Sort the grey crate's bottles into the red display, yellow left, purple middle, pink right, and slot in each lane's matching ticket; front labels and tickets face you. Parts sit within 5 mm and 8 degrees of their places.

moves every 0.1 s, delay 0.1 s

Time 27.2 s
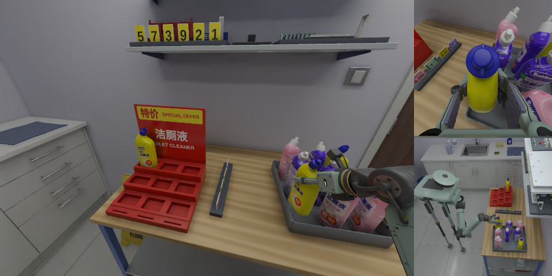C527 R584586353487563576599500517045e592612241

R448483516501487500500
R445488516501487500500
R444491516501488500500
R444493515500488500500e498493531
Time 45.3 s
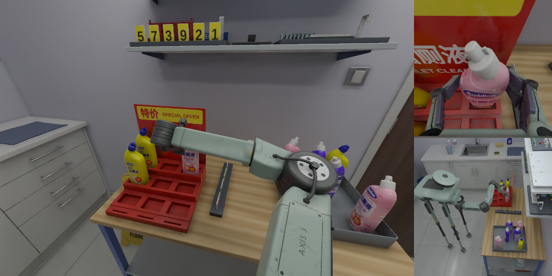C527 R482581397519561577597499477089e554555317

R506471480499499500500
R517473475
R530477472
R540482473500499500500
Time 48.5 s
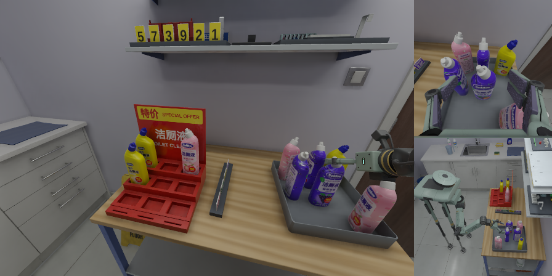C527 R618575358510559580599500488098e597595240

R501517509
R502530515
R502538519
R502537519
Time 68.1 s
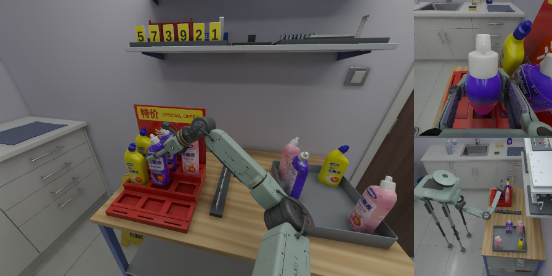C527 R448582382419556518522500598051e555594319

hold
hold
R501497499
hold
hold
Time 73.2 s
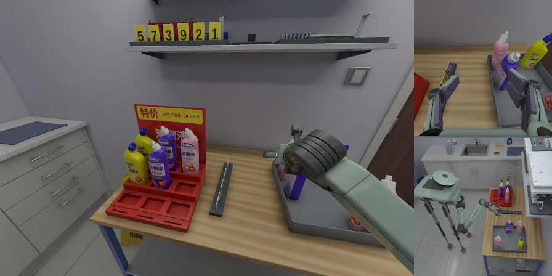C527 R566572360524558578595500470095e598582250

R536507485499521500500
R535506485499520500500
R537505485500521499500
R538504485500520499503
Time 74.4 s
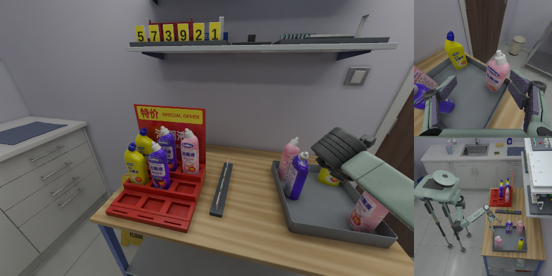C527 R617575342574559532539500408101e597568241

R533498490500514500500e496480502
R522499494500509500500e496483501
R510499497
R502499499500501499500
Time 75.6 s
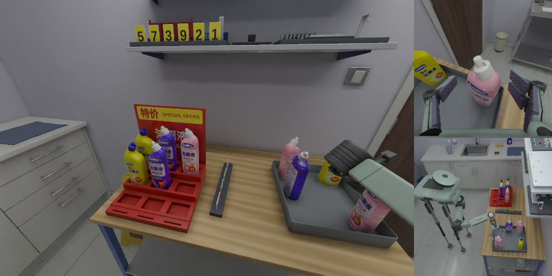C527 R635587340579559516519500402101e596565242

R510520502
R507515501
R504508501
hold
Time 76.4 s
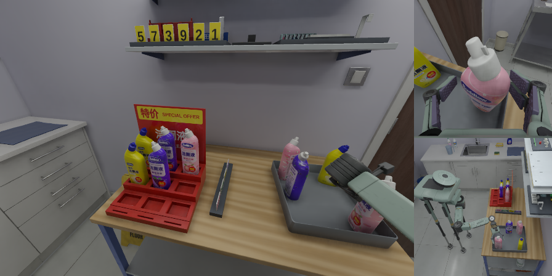C527 R640598341579559515519500402099e597571242

R500500500500500500463
hold
hold
hold
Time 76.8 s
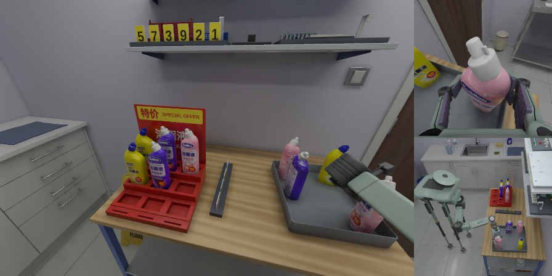C527 R640598341579559515519500402075e597571242

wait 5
R500501500
hold
hold
R498485500500499500500
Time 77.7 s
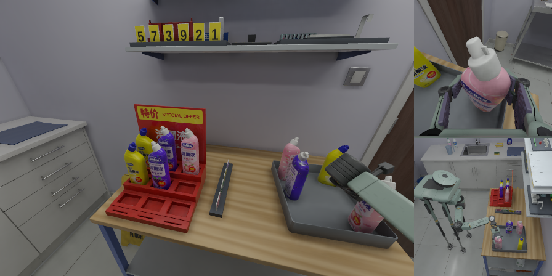C527 R640598341579559515519500402074e597571242

R494469501500498500500
R484452503500494499500
R472449506500490500500
R460456510500486499500
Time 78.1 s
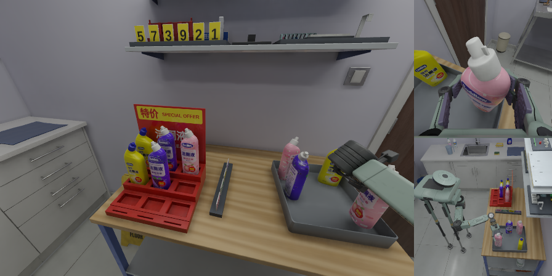C527 R637588342578559518523500403074e596566241

R451467513501484499500
R446480515501484499500
R444484516500485500500
R443489517500485500500
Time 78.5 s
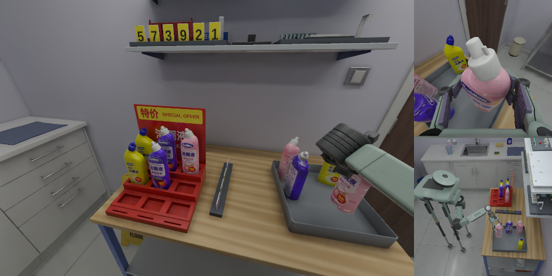C527 R616574347572559536545500411074e595560240

R442491517500485500500
R442494517500484500500
R441493518500483500500
R443495517500483500500
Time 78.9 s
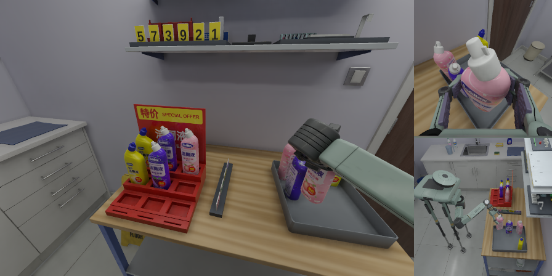C527 R595571353564559549561500421074e595558245

R441495518500482500500
R441496519501482500500
R441496519501481500500
R443496518500481500500
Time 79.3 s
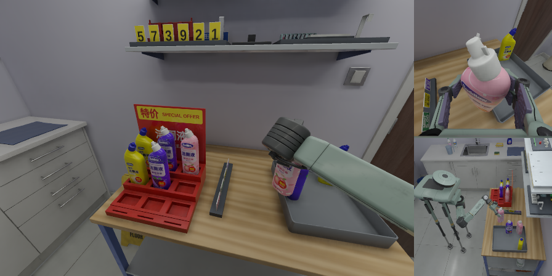C527 R569569361548559565580500440074e594557253

R441496518500481500500
R441497517500481500500
R442498516500482500500
R440497514500482501500
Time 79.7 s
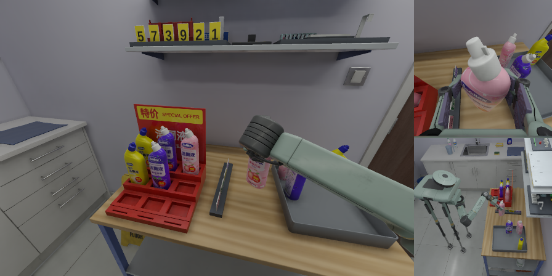C527 R545569369529559575593499464074e592557263

R441497513500483501500
R440497511500483500500
R442498510501484500500
R441498508501484500500
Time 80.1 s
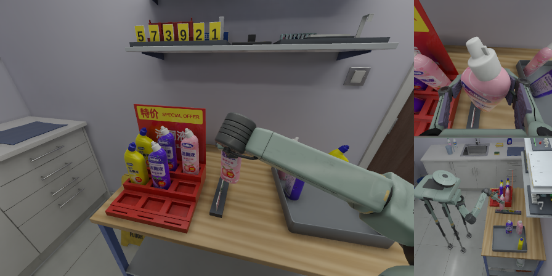C527 R520568374510559580599500487074e588556276

R441499507500485500500
R440501505500485500500
R441505504500484500500
R445514503500484500500
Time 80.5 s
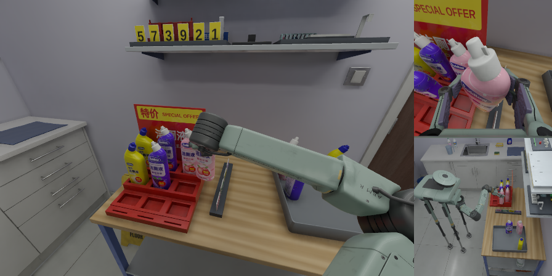C527 R496569377493559580600500509074e581554289

R451523502500485500500
R465528500500488501500
R479527499500492501500
R492516499500496500500
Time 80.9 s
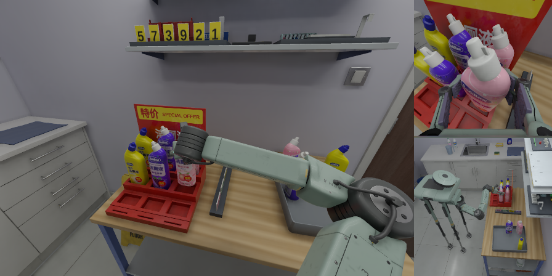C527 R477579378477559578596500528074e575559299

R498505499
hold
hold
R502504499500501500500
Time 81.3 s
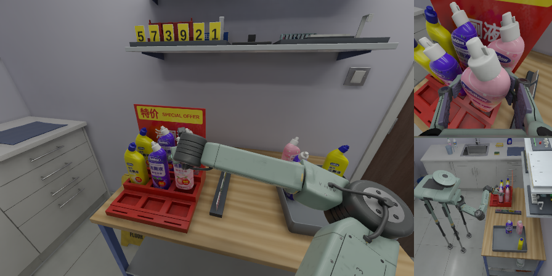C527 R476582378476559577595500530074e575561301

R501509499500502500500
R501512499
R500512499
R500512499
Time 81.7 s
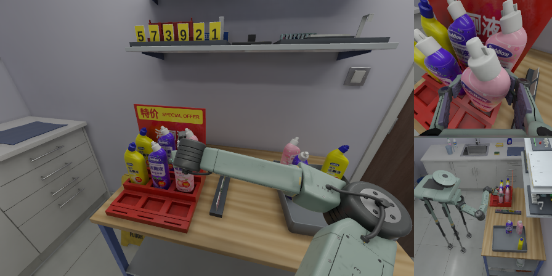C527 R476586377477559578596500528074e575563301

R500512499
R500507499
hold
hold
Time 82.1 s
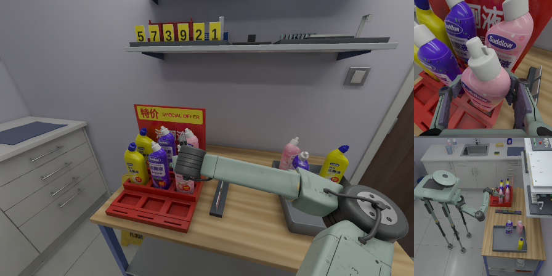C527 R476590378477559578596500528074e575566301

hold
R500499500500500500500
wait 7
R500500500500500500513
hold
hold
hold
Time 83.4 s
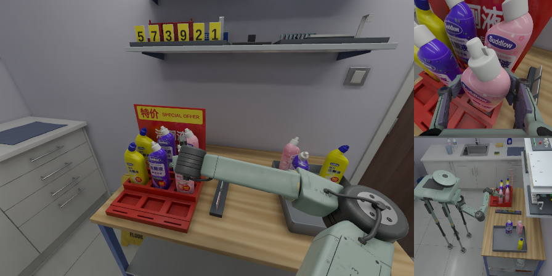C527 R476590378477559578596500528078e575566301

hold
hold
R501498499
R503490494
R506481489500501500500
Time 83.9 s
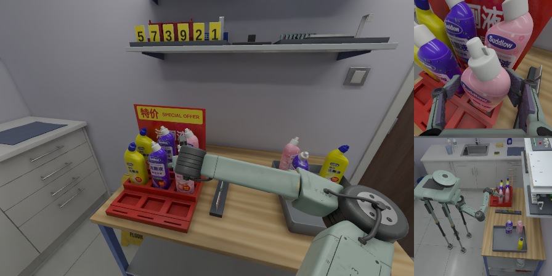C527 R476590377477559578596500528087e575566301

R510475484500503500500
R515473482500504500500
R525472478500507500500
R535475475500510500500
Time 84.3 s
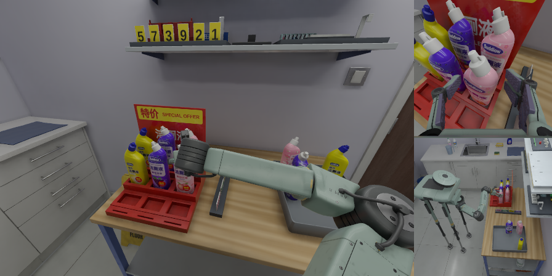C527 R481580372480559578597500525087e578561296

R544478477500514500500
R549483484500518500497
R548489492500520499500
R546493498500520499496
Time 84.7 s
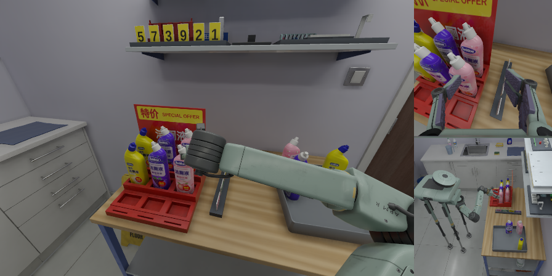C527 R497571363494558581600501507087e584556285

R545496503500521500500
R544498507500521500500
R542501510500520500500
R543503514500520500496
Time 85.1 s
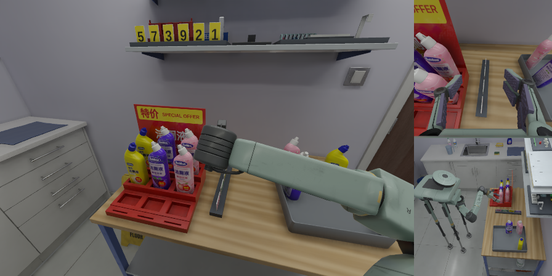C527 R515569363517558579598500479083e585552278

R543506519500520499500
R544508523500521499497
R545508527500520500500
R546506530500519500500
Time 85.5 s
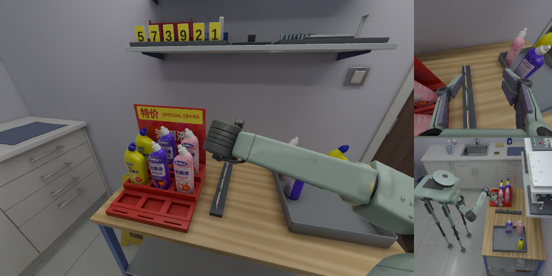C527 R533571371539558571588500452077e584549278

R548504532500519499500
R548502533501518499497
R548501532501517499500
R547500531501517500500
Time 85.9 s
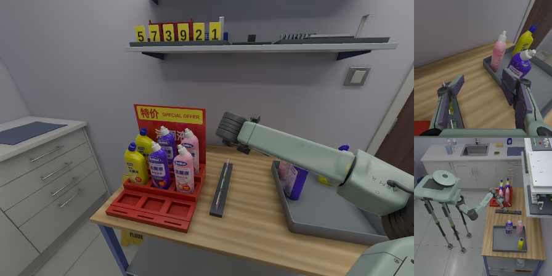C527 R553573384557558558572500430074e581548284

R548500530500518500500
R549501529500518499500
R550503527501519499500
R547503523501518499500
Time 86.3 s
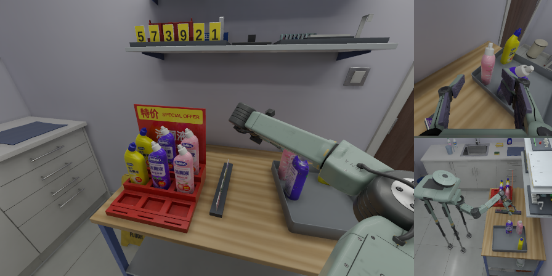C527 R570573395568559544554500416074e576549293

R541503519501516499500
R530502515501511499500
R514501508501505499500
R504500503
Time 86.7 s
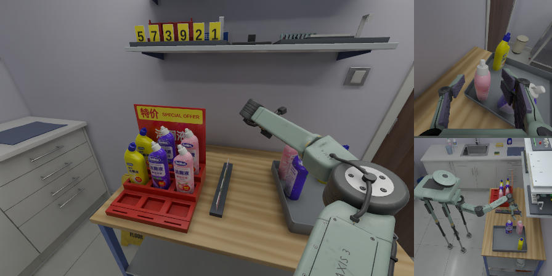C527 R588575403577558526533500405074e569551303

hold
hold
hold
R501503501
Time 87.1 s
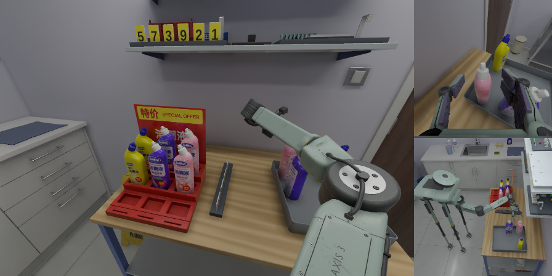C527 R591575405578557525530500405074e568552303

R507514502
R514527504
R518536505
R519540506
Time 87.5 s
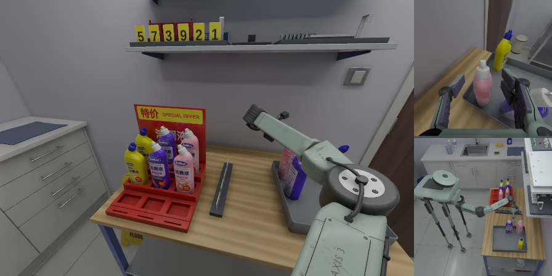C527 R593580405578557525530500405074e570554304

R516535506
R513527504
R510519503
R508515502
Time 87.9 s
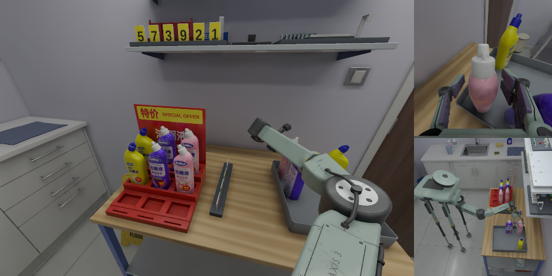C527 R601595408578557525530500405074e572562304

R504508501
R501503500
hold
R499499500500500501462
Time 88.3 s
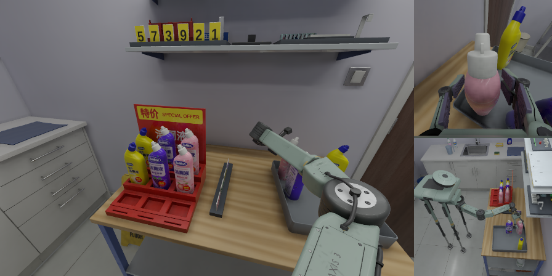C527 R602598408578557525530500405074e572564304

hold
hold
R500500500
hold
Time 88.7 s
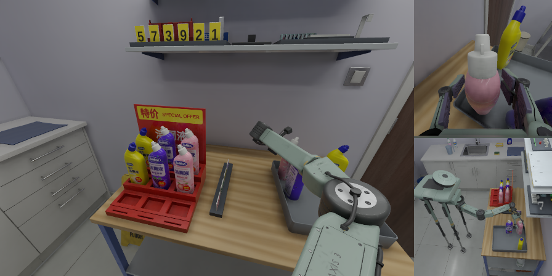C527 R602598408578558525530500405074e572564304

hold
hold
hold
hold
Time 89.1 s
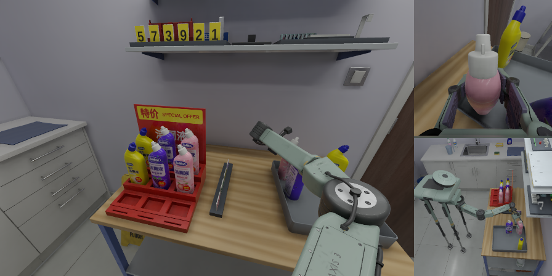C527 R602598408578558525530500405052e572564304

hold
hold
hold
R500485500500498500500
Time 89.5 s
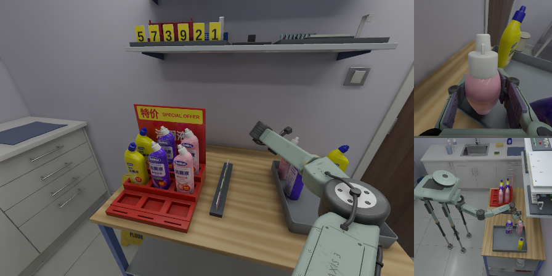C527 R602598408578558525530500405051e572564304

R498470500500496500500
R495457499500491499500
R491456497500485499500
R490462496501482500500
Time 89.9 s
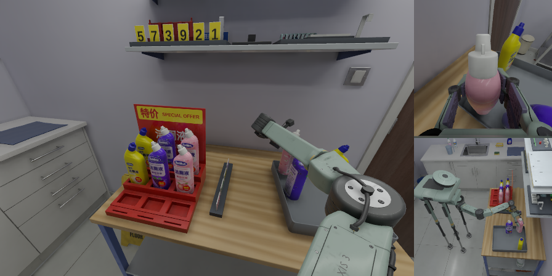C527 R601589408576558529536500407051e573559302

R488471494501481500500
R483477490500480500500
R478479485500480500500
R473480479500481500500
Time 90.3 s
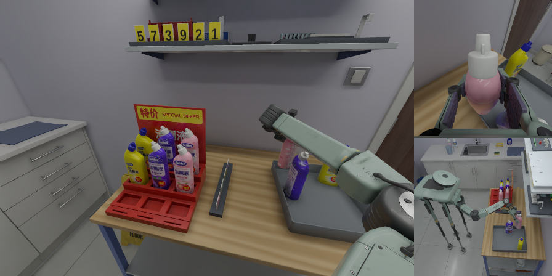C527 R596576405565557549560500420051e580553289

R470481475500480500500
R467482472500480500500
R465483470500480500500
R463484468500480500500
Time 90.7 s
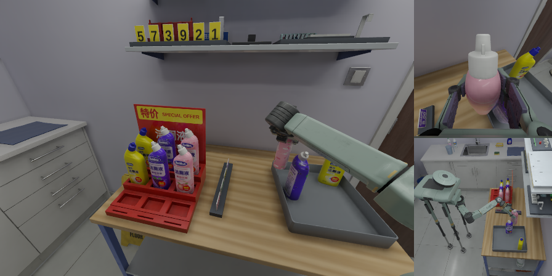C527 R582568394547557567582500442051e587551274

R462485466500480500500
R461485465500480500500
R459486465500480500500
R458486466500480501500
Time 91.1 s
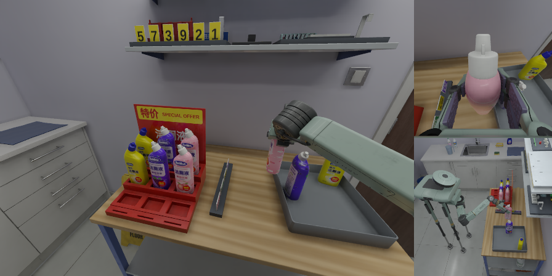C527 R567563381527557577594499467051e592552259

R457487467500480501500
R455487468500479500500
R453489470500479500500
R451491472500480501500
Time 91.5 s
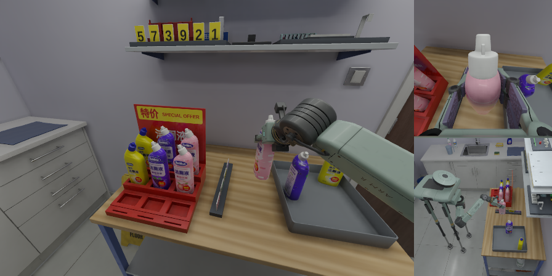C527 R549558367504558582600499495051e594556249

R449493475500480501500
R445495479501480501500
R444498484501481500500
R443502489500481500500
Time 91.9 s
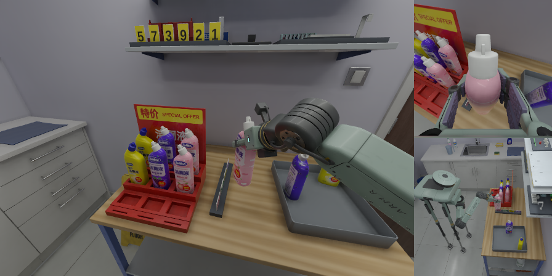C527 R528556357482557580597500522051e595560249

R441506492500480501500
R442511496500480501500
R445515500500480501500
R447521504500480500500
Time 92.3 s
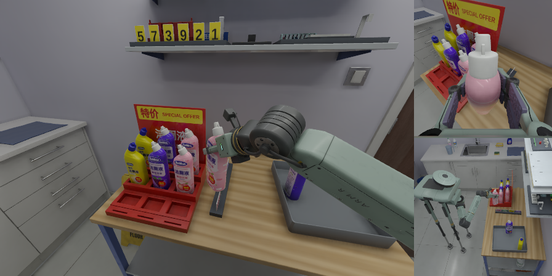C527 R507559355464557573589500545051e594562259

R451525506500480500500
R458525506500480501500
R464523505499480501500
R470522503499480500500
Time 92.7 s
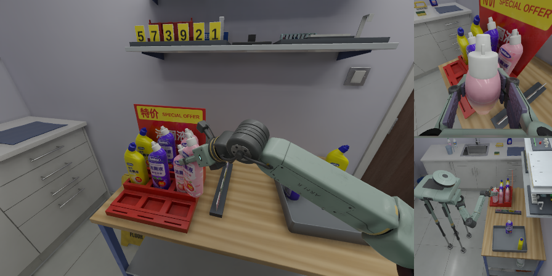C527 R487569357444557560573499568051e591569275

R475520501500481500500
R481518499500481501500
R485517497500480501500
R488517496500480500500
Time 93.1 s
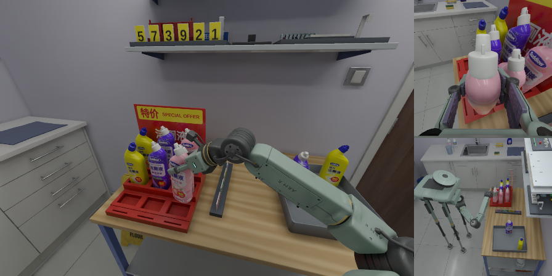C527 R476579357428557539548500588051e587580286

R489518495500481500500
R491518496500485500500
R493517497500489500500
R497510498500494500500
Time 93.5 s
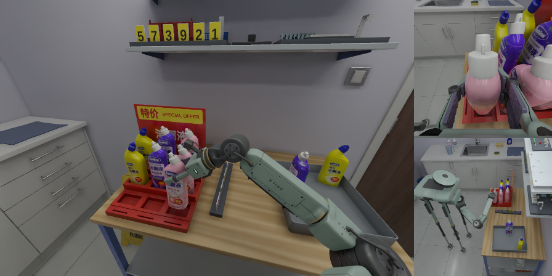C527 R471587356421557521525500597051e583591292

R499503499500498500500
hold
hold
hold
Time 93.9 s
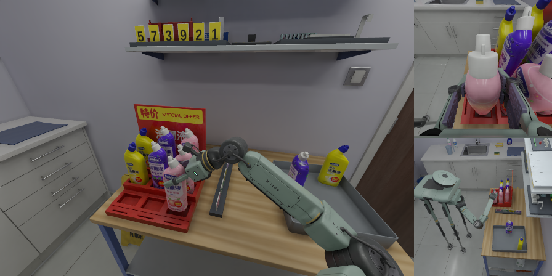C527 R471589356420557518522500598051e582594293

R501504499
R501509499500501500500
R501513500
R501513500
R501513500
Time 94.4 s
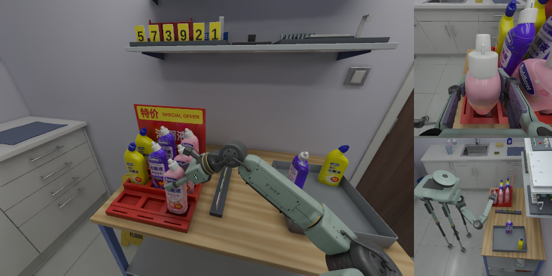C527 R471593356420557519523500597051e582596292

R500511499
R500507499500500499500
hold
hold
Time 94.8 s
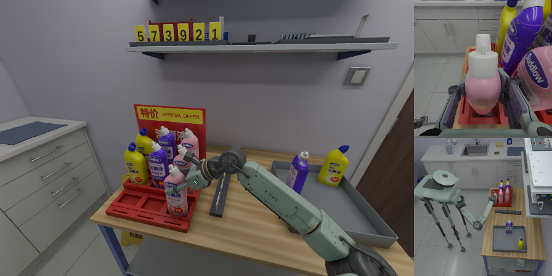C527 R471598356420557519523500597051e583599291

R501501500500500500513
hold
hold
hold
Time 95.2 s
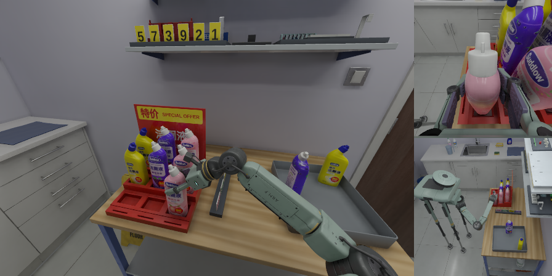C527 R471598356420557519523500597058e583599291

hold
hold
R503495499
R509485498
R515478497500501500500
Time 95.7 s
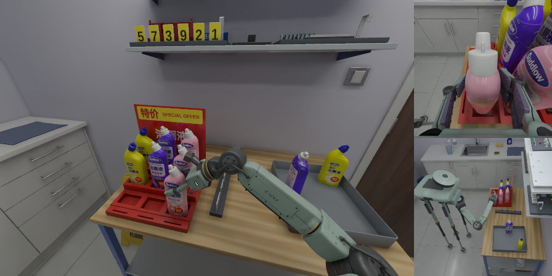C527 R471597355420558519523500597065e583599290

R519476496500502500500
R527476494500503500500
R534478491500505500500
R544481490500508500504
